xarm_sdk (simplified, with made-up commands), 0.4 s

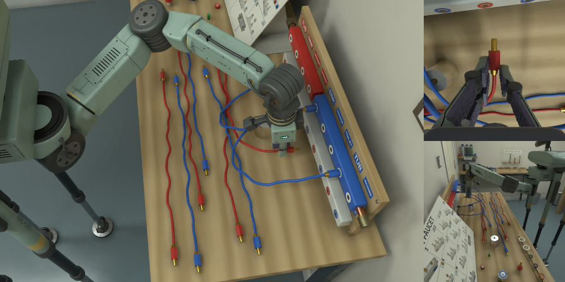R 767 -62 87, 15 -2 -99, -12 -99 0, 14. Base. Camera 516 -519 935, 8 51 -86, 99 -16 0
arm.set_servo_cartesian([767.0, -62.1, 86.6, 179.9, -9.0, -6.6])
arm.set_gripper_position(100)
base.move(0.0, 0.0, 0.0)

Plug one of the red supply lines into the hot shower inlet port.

arm.set_servo_cartesian([800.0, -59.1, 65.6, 179.9, -9.2, -0.4])
arm.set_gripper_position(3)
base.move(0.1, 0.0, 0.0)
